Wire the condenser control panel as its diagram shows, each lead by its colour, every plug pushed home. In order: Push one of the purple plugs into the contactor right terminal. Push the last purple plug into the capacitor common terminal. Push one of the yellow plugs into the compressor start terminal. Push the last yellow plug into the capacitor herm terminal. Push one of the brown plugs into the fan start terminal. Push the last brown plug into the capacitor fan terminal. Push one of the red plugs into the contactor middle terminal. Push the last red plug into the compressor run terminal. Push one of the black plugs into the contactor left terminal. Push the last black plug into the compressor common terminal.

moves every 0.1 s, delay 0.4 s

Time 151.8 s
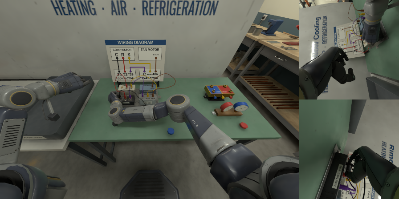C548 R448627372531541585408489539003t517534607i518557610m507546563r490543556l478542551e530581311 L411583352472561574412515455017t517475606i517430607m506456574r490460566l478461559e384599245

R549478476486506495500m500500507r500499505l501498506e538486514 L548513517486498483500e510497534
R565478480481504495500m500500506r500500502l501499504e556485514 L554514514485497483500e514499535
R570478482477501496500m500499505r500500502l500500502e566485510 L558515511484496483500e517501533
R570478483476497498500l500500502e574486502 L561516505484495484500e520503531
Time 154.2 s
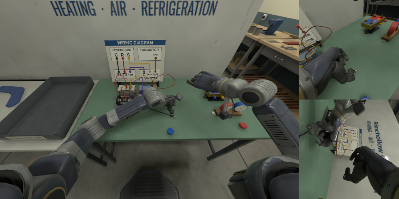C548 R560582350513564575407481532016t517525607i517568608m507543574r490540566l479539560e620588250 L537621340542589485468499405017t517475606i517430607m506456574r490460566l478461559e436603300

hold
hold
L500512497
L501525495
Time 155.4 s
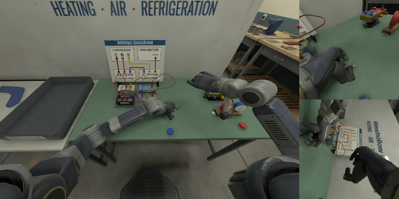C548 R560582350513564575407481532016t517525607i517568608m507543574r490540566l479539560e620588250 L537634339543589485467500406017t517475606i517430607m506456574r490460566l478461559e435610294

L499499500
hold
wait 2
L499508498500501500500t500495500i500505500
L499517497499502500500
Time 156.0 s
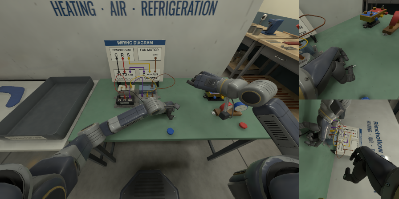C548 R560582350513564575407481532016t517525607i517568608m507543574r490540566l479539560e620588250 L537634339543589485467500406017t517475606i517430607m506456574r490460566l478461559e435609295

L498517497i500505500
L499513498i500505500
R499499499 L499508499t500499500i501505500
L499504499t500498500i500505500
Lt500497500i501505500
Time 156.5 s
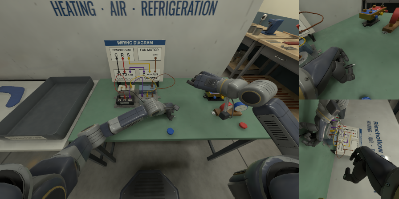C548 R560582350513564575407481532016t517525607i517568608m507543574r490540566l479539560e620588250 L537638339542589484465500406012t517472607i517434607m507456574r490460566l478461559e434611293

Lt500496500i501505500
Li501504500
Lt500501500i499500500
Lt499497499i500503499m500500499r500500499l501500499
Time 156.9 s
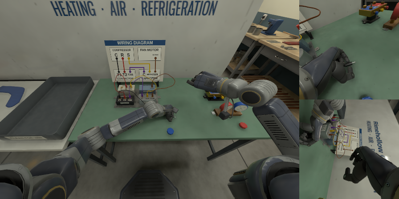C548 R560582350513564576407481532016t517525607i517568608m507543574r490540566l479539560e620588251 L537642339543589484465500406007t518470606i518440607m507456574r490460566l478461559e434612292

Lt500494497i501506497m500500497r500500497l501500497
Lt500492497i501507497
L499498498500501500500t500492497i501507497m500500497r500500497l501500497
L499493498m500500497r500500497
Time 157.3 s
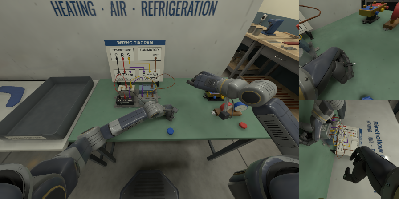C548 R560582350513564576407481532016t517525607i517568608m507543574r490540566l479539560e620588251 L537642339543589484465500406003t518467606i519443608m507456574r490460566l478461559e434612292

L499480499502501500500t500494497i501506497m500500497r500500497l501499498
L496470501504503501500t500496498i501504498m500500497r500500497l500500498e496487512
L485469504506511502500t500497499m500500497r500500497l500500498e484483512
L473473506509519502500m500500497r500499498l500499498e473484507
